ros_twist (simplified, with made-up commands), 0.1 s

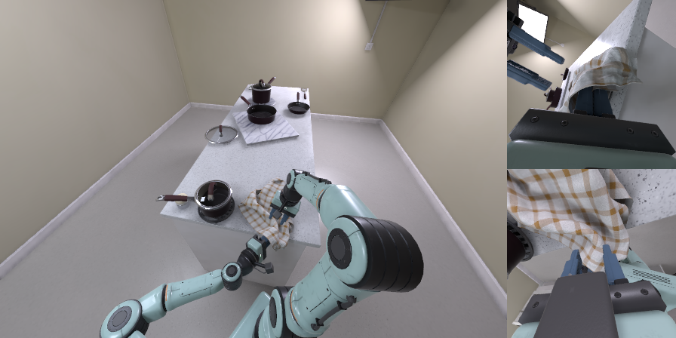R 174 -388 1011, 15 15 -98, -94 -29 -19, 38. L 163 -353 943, -2 -99 -14, -24 14 -96, 6. Camera 10 -61 1623, 48 -54 -69, -75 -67 0

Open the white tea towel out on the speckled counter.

right_twist: {linear: {x: 0.036, y: -0.012, z: -0.010}, angular: {x: -0.35, y: -0.05, z: 0.60}}
right_gripper: {position: 0.041}
left_twist: {linear: {x: 0.000, y: 0.000, z: 0.000}, angular: {x: 0.00, y: 0.00, z: 0.00}}
left_gripper: {position: 0.000}
